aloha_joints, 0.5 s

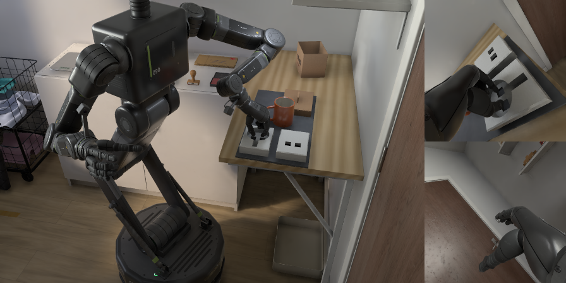R joints -31 14 46 141 35 -13 78, 320 -433 334, 94 32 10, 26 -89 38, 96, tips 15 -12 123, 21 106 124, 4 106 125, -13 107 122, -28 104 102. L joints 64 41 -98 130 25 -105 107, 349 172 46, -2 14 -99, -94 -34 -2, 9, tips 15 -30 124, 15 -63 125, 6 -44 74, -10 -40 66, -21 -39 60. Torso joints 374. Base. Camera 925 -927 928, -47 65 -60, 82 57 -1
[1.125, 0.719, -1.711, 2.269, 0.445, -1.824, 1.861, 0.09, 0.015, -0.030, 0.124, 0.015, -0.063, 0.125, 0.006, -0.044, 0.074, -0.010, -0.040, 0.066, -0.021, -0.039, 0.060, -0.540, 0.250, 0.800, 2.460, 0.604, -0.225, 1.353, 1.00, 0.015, -0.012, 0.123, 0.021, 0.106, 0.124, 0.004, 0.106, 0.125, -0.013, 0.107, 0.122, -0.028, 0.104, 0.102, 0.374, 0.000, 0.000, 0.000]

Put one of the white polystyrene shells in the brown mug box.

[1.096, 0.708, -1.757, 2.223, 0.391, -1.778, 1.884, 0.09, 0.015, -0.029, 0.125, 0.015, -0.064, 0.126, 0.006, -0.044, 0.074, -0.010, -0.040, 0.066, -0.021, -0.039, 0.060, -0.540, 0.250, 0.799, 2.460, 0.604, -0.223, 1.353, 1.00, 0.015, -0.012, 0.123, 0.021, 0.106, 0.124, 0.004, 0.106, 0.125, -0.013, 0.107, 0.122, -0.028, 0.104, 0.102, 0.374, 0.000, 0.000, 0.000]
